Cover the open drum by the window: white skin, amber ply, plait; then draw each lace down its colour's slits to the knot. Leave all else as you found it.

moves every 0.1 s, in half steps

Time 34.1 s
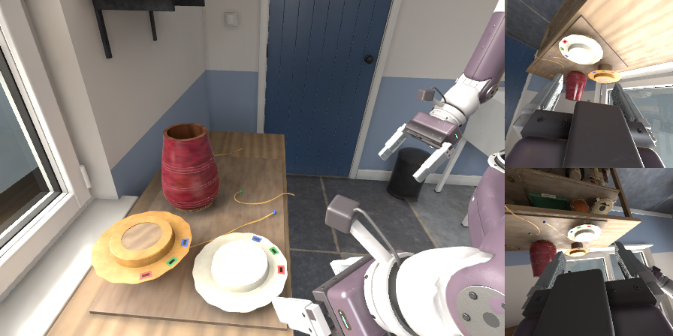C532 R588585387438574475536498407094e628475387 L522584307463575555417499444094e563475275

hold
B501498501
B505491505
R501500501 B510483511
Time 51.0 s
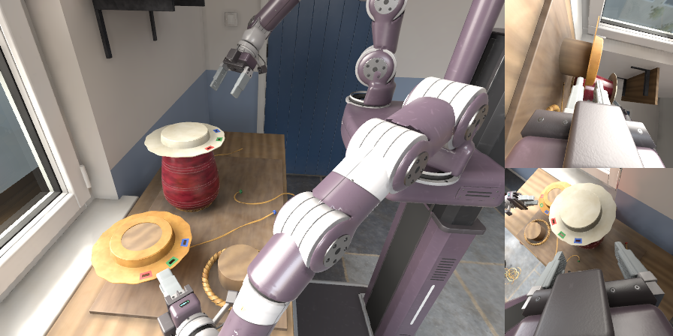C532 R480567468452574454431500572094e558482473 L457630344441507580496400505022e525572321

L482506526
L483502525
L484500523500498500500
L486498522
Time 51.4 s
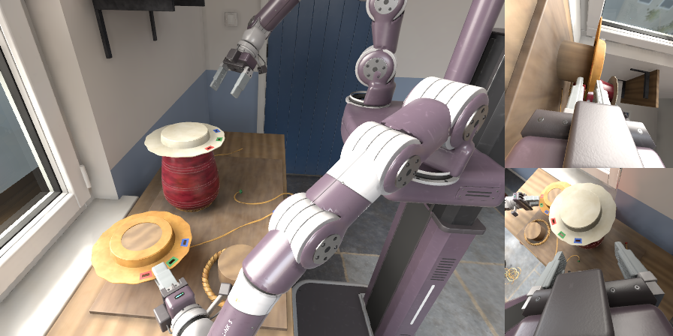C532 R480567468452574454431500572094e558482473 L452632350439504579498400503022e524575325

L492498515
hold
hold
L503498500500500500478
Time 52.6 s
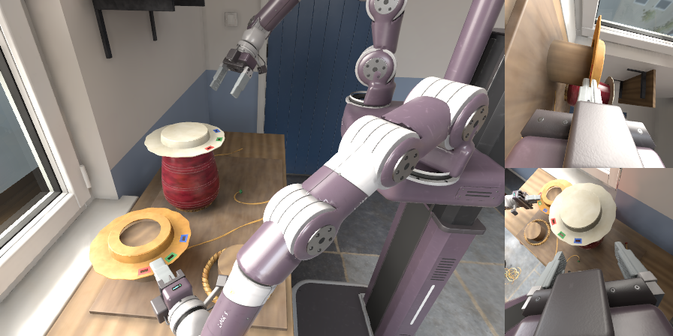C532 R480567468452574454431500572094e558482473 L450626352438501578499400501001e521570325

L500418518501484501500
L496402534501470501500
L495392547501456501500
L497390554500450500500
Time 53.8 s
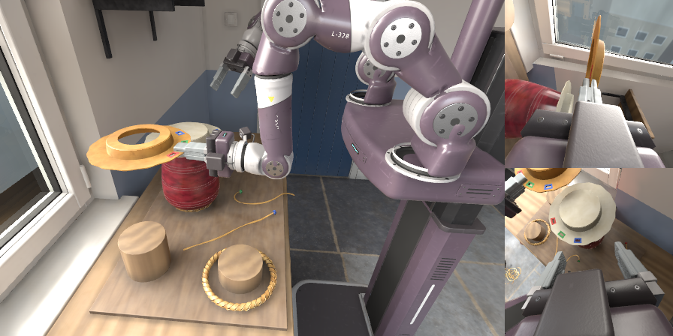C532 R480567469452574454431500572094e558482473 L460577395403501523499400501001e520508381

L551500616501510501500
L550508615500514503500
L547516609500518503500
L539518589500516500500
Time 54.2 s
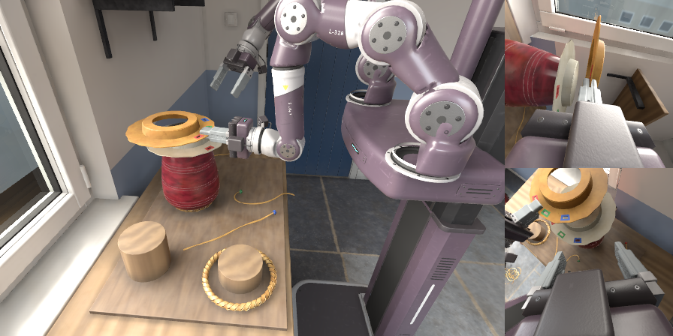C532 R480567469452574454431500572094e558482473 L470578417404500529500400500001e528511401

L527516559500514500500
L516508530
hold
hold
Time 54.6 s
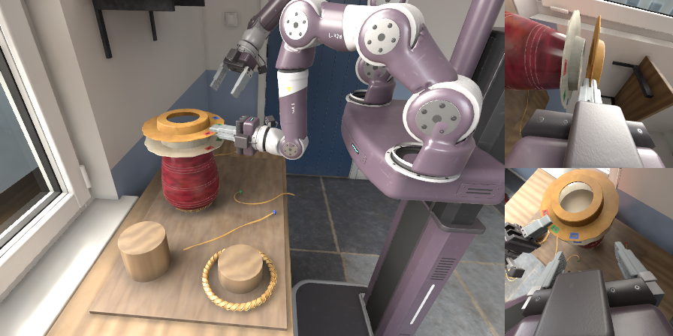C532 R480567469452574454431500572094e558482473 L475581429407500537500400501001e530513406

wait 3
L501498499
hold
L501498496
hold
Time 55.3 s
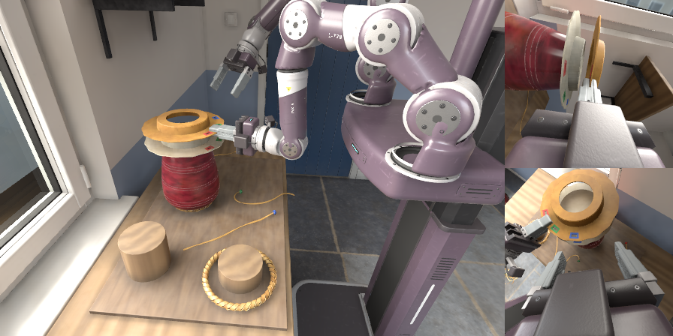C532 R480567469452574454431500572094e558482473 L475581429407500537500400501001e530513406

hold
hold
L503504497500500497500
L503510497501500496500
L503512497501500496500
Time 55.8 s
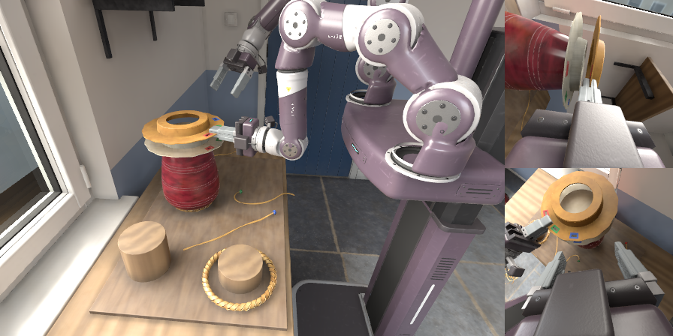C532 R480567469452574454431500572094e558482473 L475582428407502537498400501001e530514406

L503514497
L503514497
L503514497
L501514499
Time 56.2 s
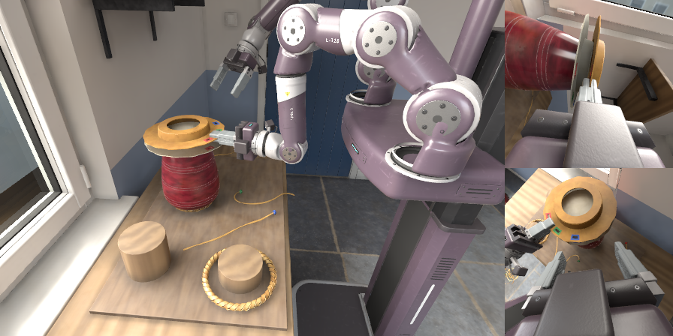C532 R480567469452574454431500572094e558482473 L475586428407503537497400500001e529516407

L503514500
L504508498
L503500497500500500510
L503498497501500499507
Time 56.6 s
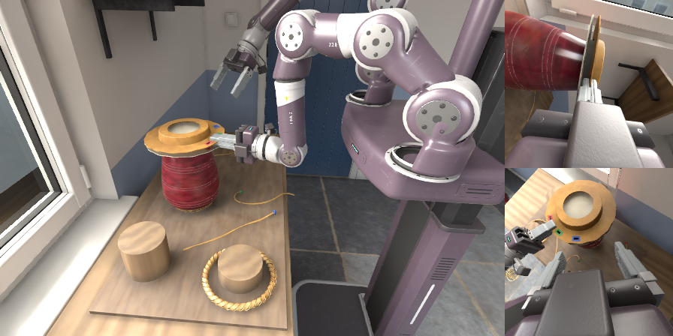C532 R480567469452574454431500572094e558482473 L475588428407503537497400500012e529518407

hold
L501498499
L503498497
L515496492
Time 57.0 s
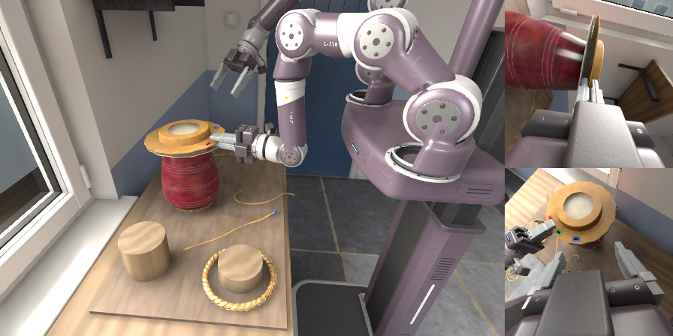C532 R480567469452574454431500572094e558482473 L475588428407504537496400500007e529518407

L530496487
L539498484
L536500484
L522506490
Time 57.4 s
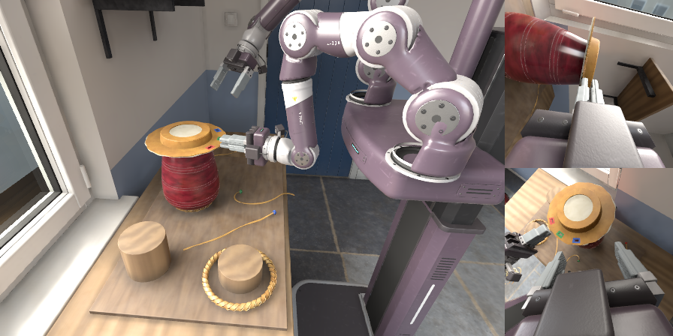C532 R480567469452574454431500572094e558482473 L482589425407504537496400500007e531519408

L508510497
L497506500
L490502502
L487498502
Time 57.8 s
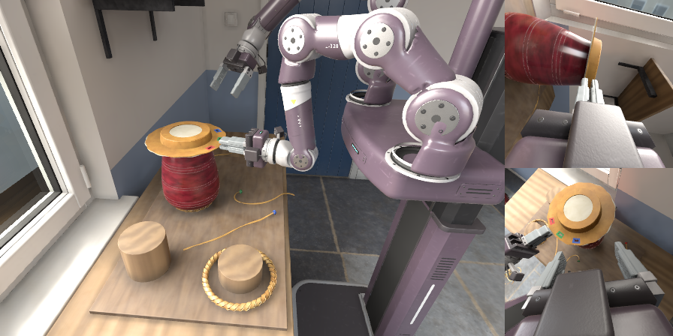C532 R480567469452574454431500572094e558482473 L481590426407504537496400500007e530520409

L490498502
L496498502
hold
hold
Re500502500 L525498487497500500500e499502507
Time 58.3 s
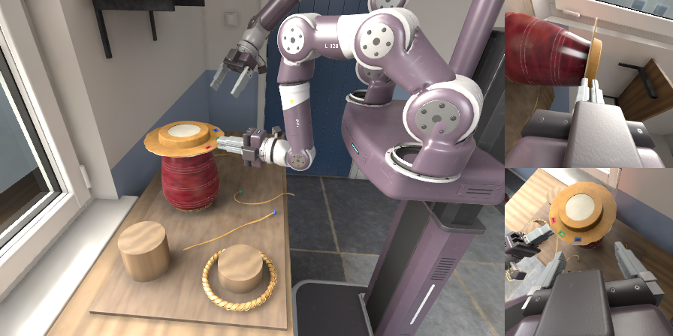C532 R480567469452574454431500572094e558482473 L480590426407504537496400500007e530520408

L545500471494500497500
L545516444483500492500
L534534418467502486525
L526544402455504481500
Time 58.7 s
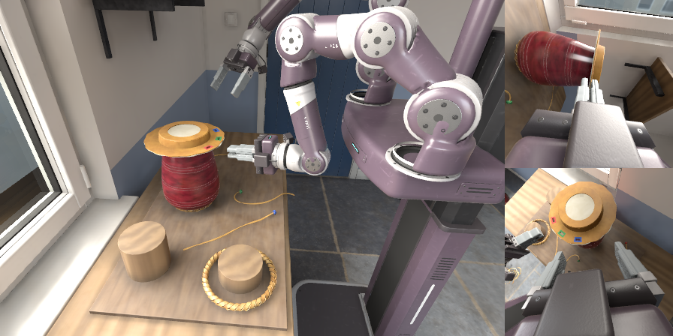C532 R480567469452574453431500572094e559483473 L488593418408511537492401510007e527520404

L523550394451504480500
L523550394449508481500
L524548398449512481500
L525546401452516481500
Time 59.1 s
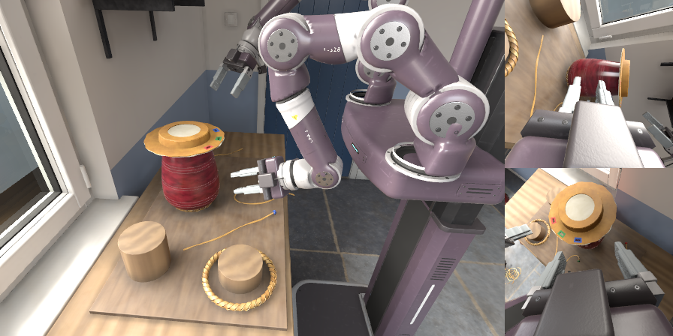C532 R480567469452574454431500572094e558483473 L493605393414540531479416551032e518519381

L523544402452518481500
L523542405452522481500
L521542408454524483500
L522542410454524483500
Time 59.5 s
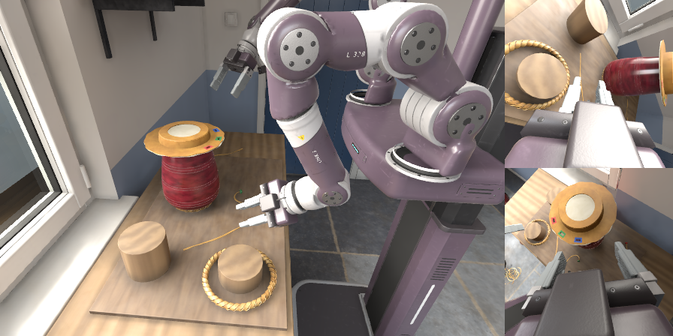C532 R480567468452574454431500572094e559483473 L497615372425561526480443580032e517516353

L522540410454526480500
L522540412455526478500
L521538414458526478500
L522536415459526477500
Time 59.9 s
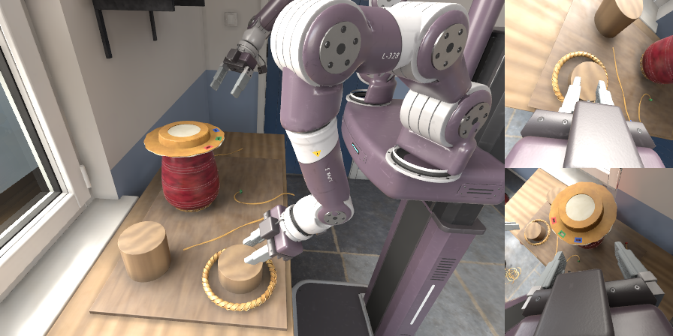C532 R480567468452574454431500572094e558483473 L502624353439578516492474596032e522512336

L518532420461526478500
L514526437468520482500
L510518456477514487500
L506508478487506494500
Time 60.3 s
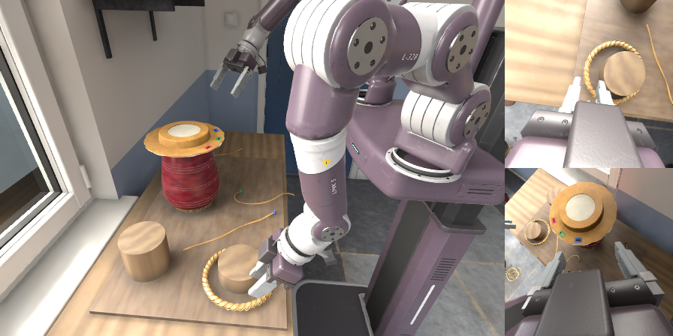C532 R480567468452574454431500572094e558483473 L505630339451587506505496600032e525511330

hold
L501498501499500499500
hold
hold
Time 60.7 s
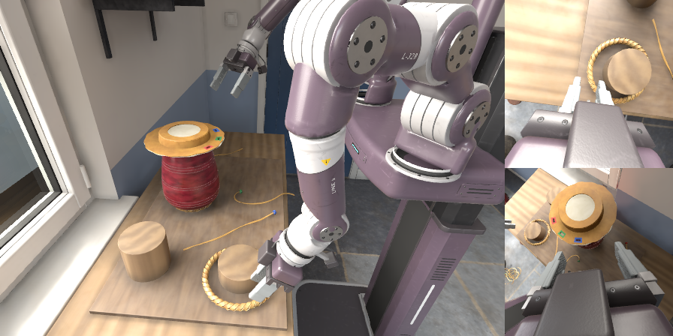C532 R480567468452574454431500572094e558483473 L505630338453588504507500600032e525511331

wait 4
L501498501
hold
hold
L485514502
L468530503
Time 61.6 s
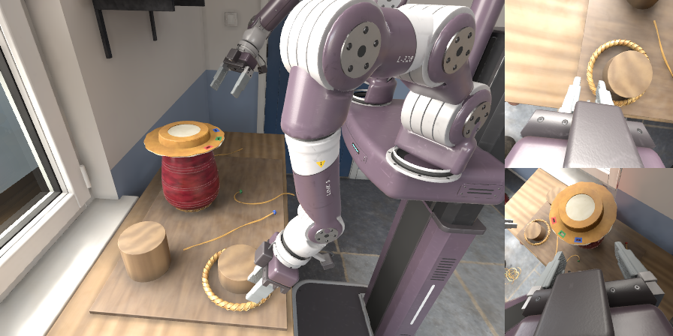C532 R480567468452574454431500572094e558483473 L503633338453588504507500600032e524512332

L456540507
L451544507
L458544505499500501500
L468540503
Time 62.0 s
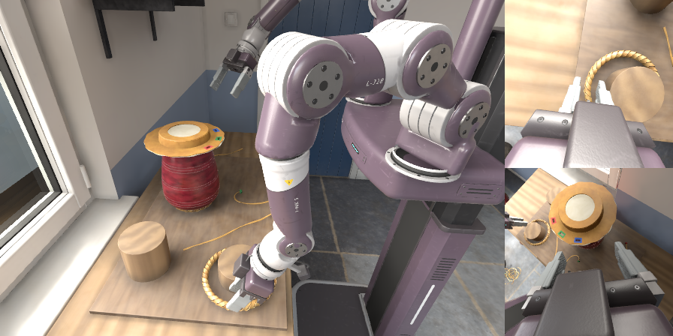C532 R480567468452574454431500572094e559483473 L493643339453588504507500600032e518522335

L482536502
L493530502
L500516500
L503504500
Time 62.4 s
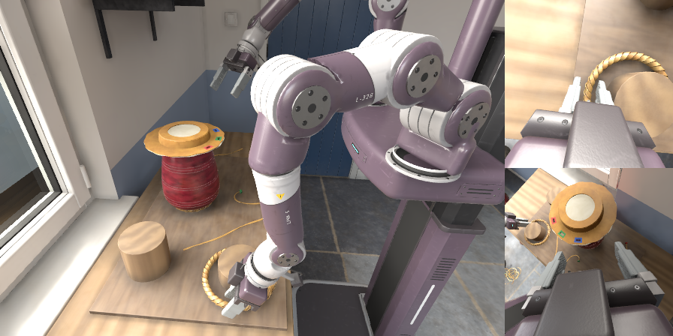C532 R480567468452574454431500572094e559483473 L490648339453588504507500600032e516528336

hold
hold
L500500500
L500502500
L501504501
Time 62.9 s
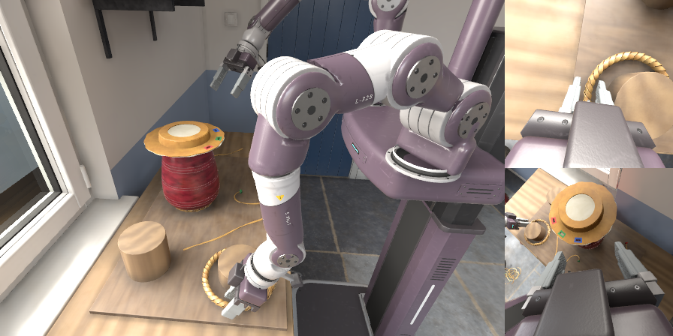C532 R480567468452574454431500572094e559483473 L490649339453588503507500600032e516529336

L503506500
L503506500
L503506500
L501498501
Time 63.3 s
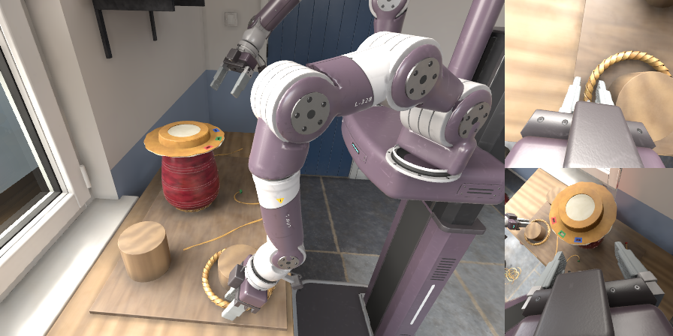C532 R480567468452574454431500572094e559483473 L490650339453588503507500600032e516530336

hold
hold
hold
L503498500
hold
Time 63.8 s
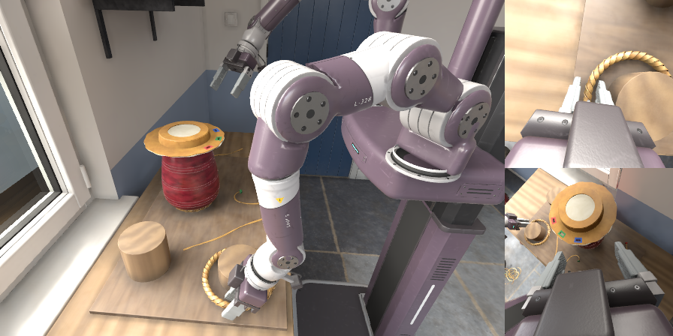C532 R480567468452574454431500572094e559483473 L490650339453588503507500600032e516530336

L503498500500500500469
hold
hold
hold
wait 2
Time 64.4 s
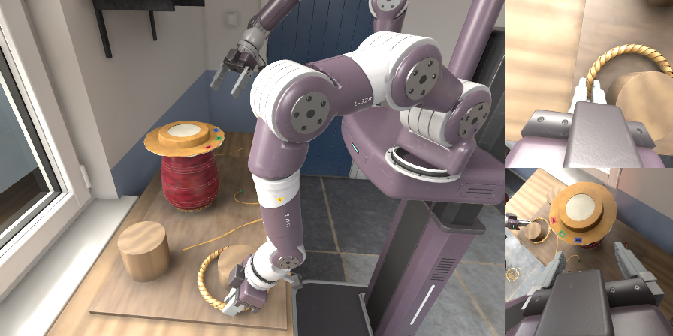C532 R480567468452574454431500572094e559483473 L491650339453588503507500600013e516530336

L501474501
L502448504
L500434506
L500428506
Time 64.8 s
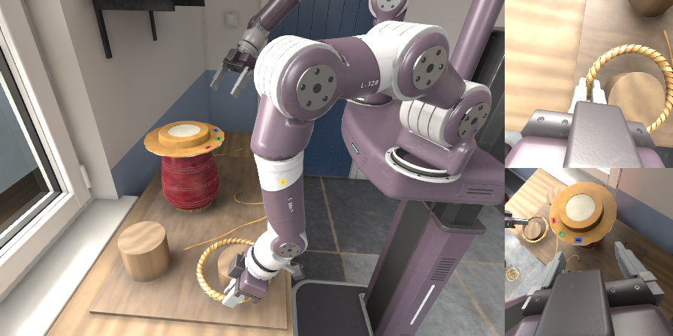C532 R480567468452574454431500572094e559483473 L491641340453588503507500600013e517521337

L496424513500500500500
L491420522
L485410535500498500500
L478402545
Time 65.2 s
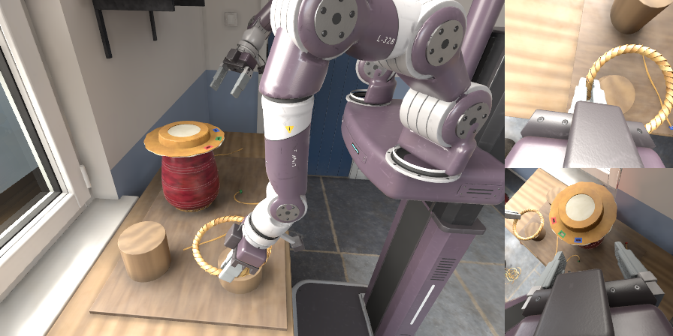C532 R480567468452574454431500572094e559483473 L489623344453588502506501600013e522503345

L476398551500498500500
L476396551
L476396551501498499500
L476398551
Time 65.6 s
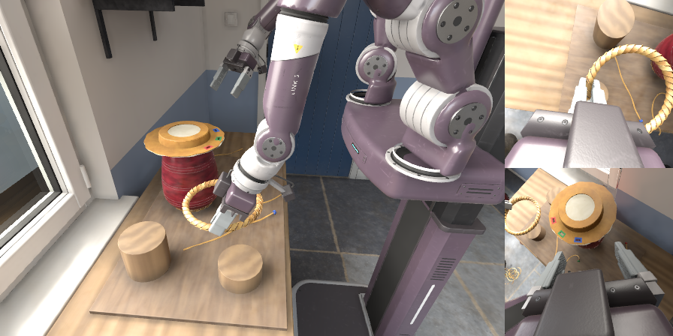C532 R480567469452574454431500572094e559483473 L484604354453588502505501600013e533485357

L472404558
L468414571500502500500
L462430584500506500500
L460448596501510501500
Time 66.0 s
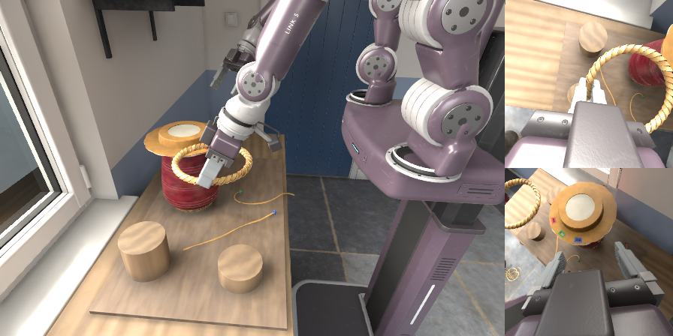C532 R480567468452574454431500572094e558483473 L478584368454589502505501600013e544475366

L456466606501514501500
L452480610501518501500
L445492609501522501500
L437498602501526501500
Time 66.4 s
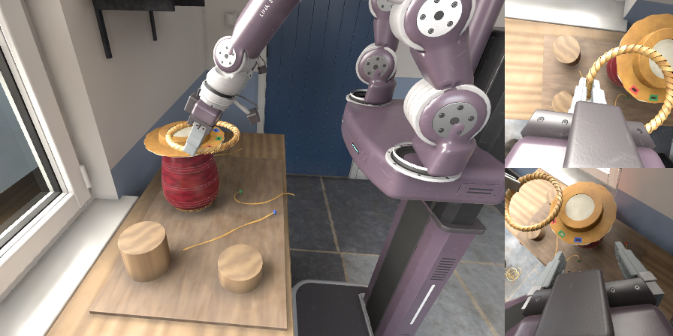C532 R480567469452574454431500572094e559483473 L466577393454589508518501598013e540478376

L428504594501530501500
L421508588501534501500
L416512581503536503500
L419516572503536503500
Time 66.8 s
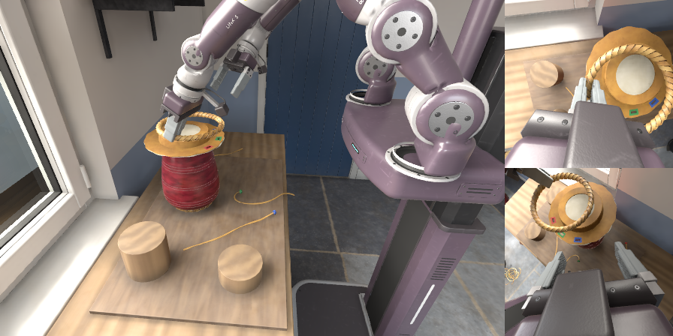C532 R480567469452574454431500572094e559483473 L449579412458589518541501591013e528489383

L434512556503530503500
L455508538503522503500
L478504518501512501500
L495500506501504501500
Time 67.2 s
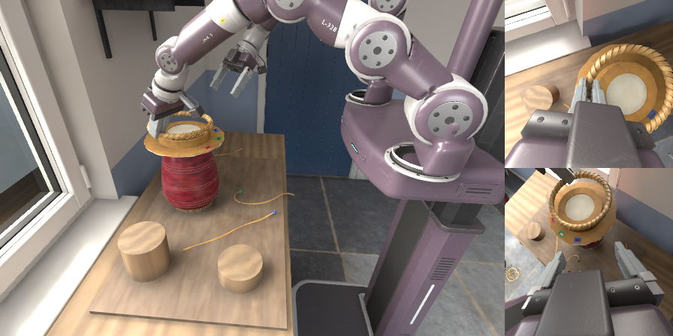C532 R480567469452574454431500572094e559482473 L439581421461589526556500583013e521500386

hold
L501498499
L501498499
L504498498497500503500
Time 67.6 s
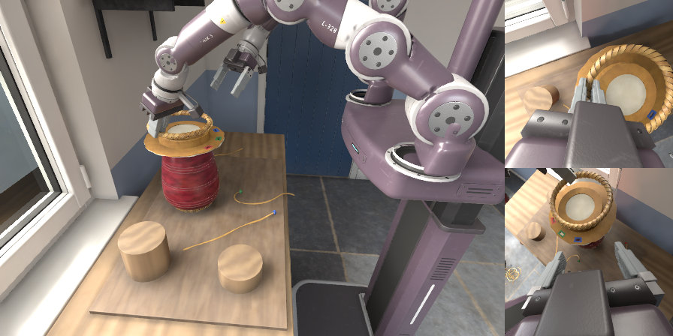C532 R480567469452574454431500572094e559483473 L439581421461588526556500583013e520500386

L506498500494500503500
L506496500493500505500
L506496500493500505500
L508498500493500505500
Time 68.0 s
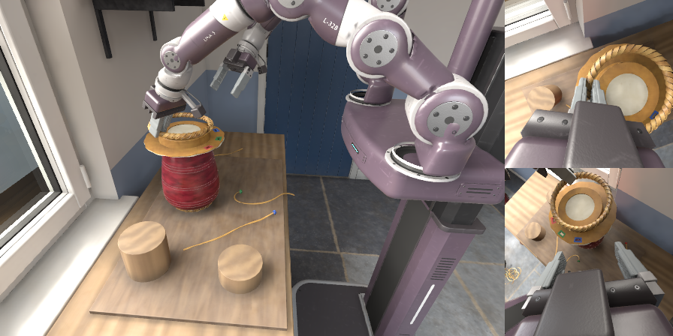C532 R480567469452574454431500572094e559483473 L439581421458588522556505583013e522499387

L508500500493500505500
L506502500493500505500
L506506500494500503500
L504510498
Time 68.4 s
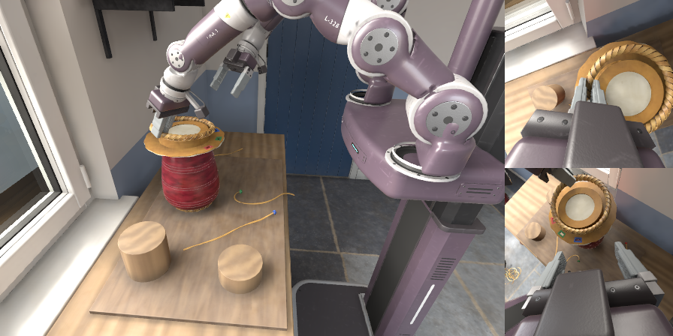C532 R480567469452574454431500572094e559483473 L440582422455588517556512582013e523498389

L503512497
L503508497
L503502497500500500511
hold
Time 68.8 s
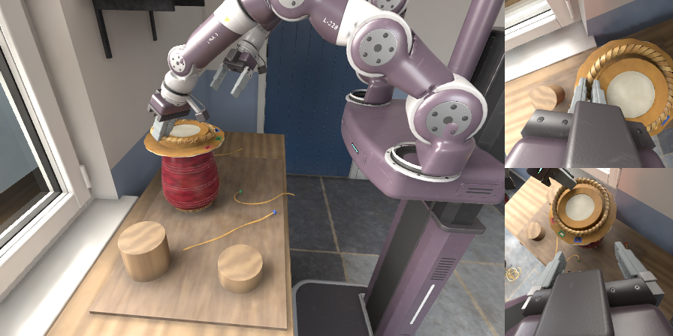C532 R480567469452574454431500572094e559483473 L440584421455588517556512582024e522499389

hold
hold
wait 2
R519520493503502494460 L507472498499500501500
R539546484504504487460 L514446496499502504500
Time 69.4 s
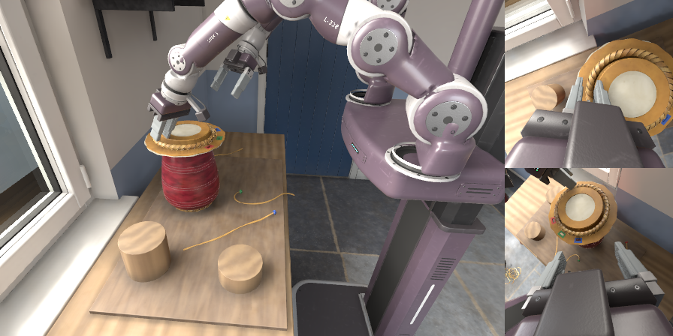C532 R481569468453575454431501573090e559483473 L441582421455588517556513582024e523498389

R558566477505504480460 L541430491498506514500
R571582475509506475485 L572430489496510523536
R576590472511506473500 L588432501499516528500
R578590473513504474500 L594436518503522530500
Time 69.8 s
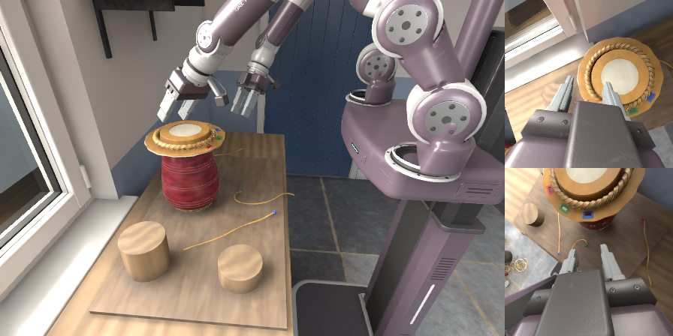C532 R492584464463583459435507575044e558485471 L451569420445582518558522579056e538482386

R577590475516502474500 L596442540510530525500
R575592476518502474500 L596458554518536519500
R575590476523502475500 L592496532527536511500
R575590476524500476500 L585536501537534504500
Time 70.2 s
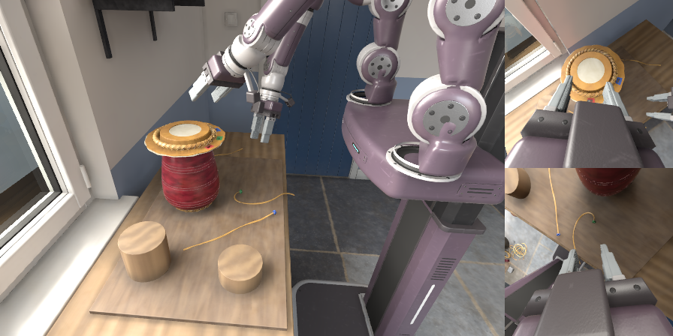C532 R509605459479593471438511578044e552491467 L471558428438568539570526567060e554475380

R574588478526498477500 L569564474541528494500e470522470
R574588478527498479500 L553574456538522488500
R573586479529496480500 L537564458529516489500
R569578484527494482500 L525544469521510492500
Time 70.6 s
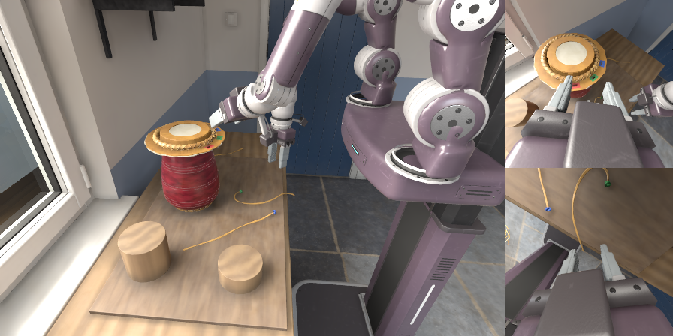C532 R524625454496599490439506579044e542502458 L484572422450556566582506557060e545481374

R557562487522494488500 L516524485511506494500
R541542491515496492500
R522520496508498497500 L506498500500500500500
R508506500 L503498500
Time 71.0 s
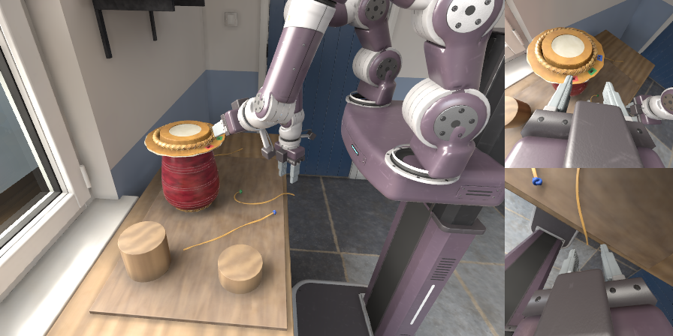C532 R535638451505600505436499577044e536511448 L486576419454553572584500554060e542483372

hold
R500498500
hold
hold
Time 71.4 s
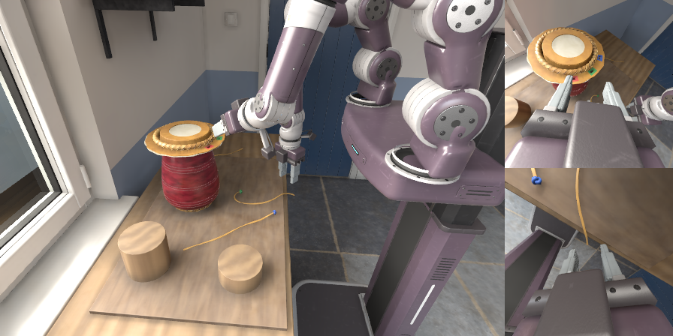C532 R535638451505600505436499577044e536511448 L486576419454553571584500554060e542484372

R501498499
R500498497
hold
hold
hold
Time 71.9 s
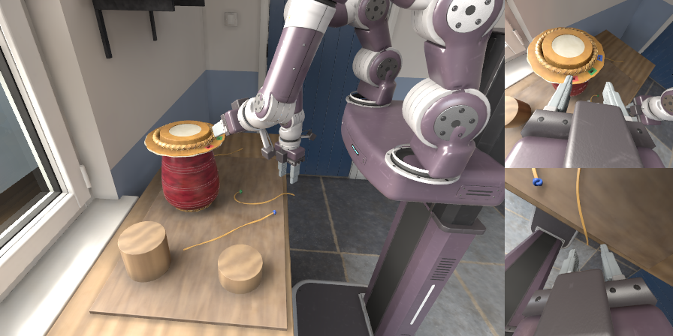C532 R535638450505600505436499577044e536511448 L486576419454553571584500554060e542484372

R492512490499500499480
R482526478499498499500
R477534474
R480538477500498500500
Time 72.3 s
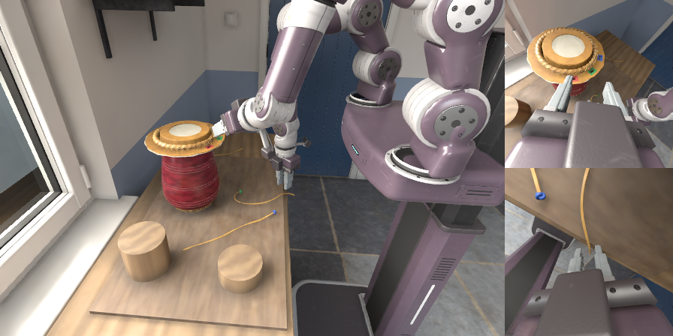C532 R531644446506600504435500576024e531516445 L486576419454553571584500554060e542484372

R488536486
R496528496
R500514500
hold
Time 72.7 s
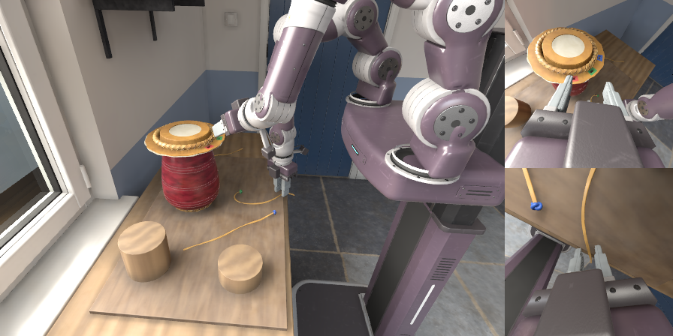C532 R530649445506600504435500576024e529522443 L486576419454553571584500554060e542483372

hold
hold
R501502499
R501504499
R503506500
